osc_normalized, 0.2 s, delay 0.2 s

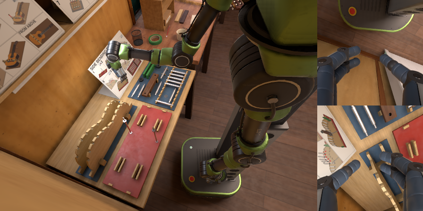R 612 -280 1031, -8 7 -99, -76 64 10, 34, tips 0 -26 145, 12 25 147, -12 25 147. L 35 220 660, 0 1 -100, -100 0 0, 34, tips 0 26 146, 12 -25 147, -12 -25 147. Base. Camera 236 474 1846, 13 -55 -83, -99 -7 -10

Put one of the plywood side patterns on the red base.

[-0.002, 0.003, 0.002, 0.000, 0.000, 0.000, 0.46, 0.000, 0.000, 0.000, 0.000, 0.000, 0.000, 0.000, 0.000, 0.000, -0.002, 0.003, -0.001, 0.000, 0.000, 0.000, 0.46, 0.000, 0.000, 0.000, 0.000, 0.000, 0.000, 0.000, 0.000, 0.000, -0.004, 0.101, 0.171]
